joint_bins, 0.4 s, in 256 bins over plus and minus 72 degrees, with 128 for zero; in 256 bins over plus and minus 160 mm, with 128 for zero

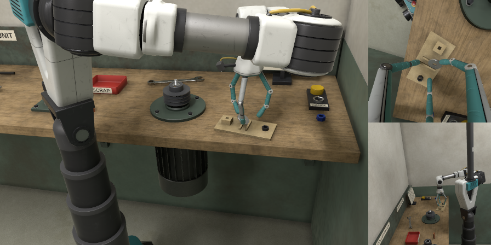R joints 80 42 -92 98 -99 82 -154, 494 -125 48, 0 0 -100, 86 51 0, 62, tips 0 -37 199, 32 19 199, -32 19 199. Torso joints 412. Base. Camera -168 -813 598, 46 73 -51, 83 -56 -6

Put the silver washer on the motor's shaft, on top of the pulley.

127 130 128 128 127 127 127 90 128 128 128 128 128 128 128 128 128 128 128 128 128
